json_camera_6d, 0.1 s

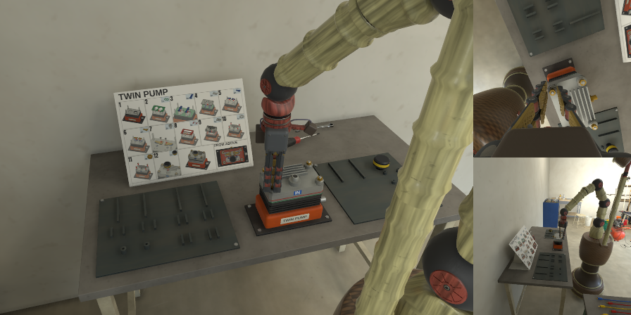R 91 62 960, 0 81 59, 4 -59 81, 22. Base. Camera 1582, 0 -81 -59
{"arm": {"position": [0.091, 0.062, 0.960], "rotation": [-0.999, -0.024, 0.027, 0.036, -0.588, 0.808], "gripper": 0.022}, "base": [0.000, 0.000, 0.000]}

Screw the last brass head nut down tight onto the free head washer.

{"arm": {"position": [0.092, 0.063, 0.958], "rotation": [-0.892, 0.263, -0.368, -0.453, -0.525, 0.721], "gripper": 0.022}, "base": [0.000, 0.000, 0.000]}
